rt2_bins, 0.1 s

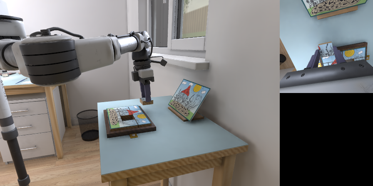R 713 -48 809, 11 0 -99, -1 -100 0, 44. Base. Camera 504 -657 1013, 27 92 -28, 96 -29 -2

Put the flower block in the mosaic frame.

0 113 115 127 129 129 127 172 128 128 128
